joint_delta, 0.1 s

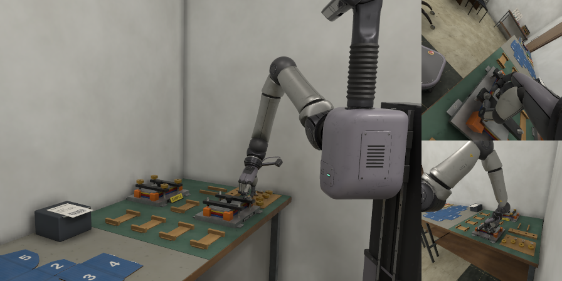R joints 161 43 -59 117 40 -46 -159, 244 -381 906, 0 0 -100, 57 82 0, 14, tips 14 21 91, 14 58 92, 5 37 62, -8 34 55. Torso joints 809. Base. Camera 487 902 1307, -8 -99 -15, -100 8 2

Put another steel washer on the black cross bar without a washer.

R506484487495494478508501t500499501m500500500r500500500
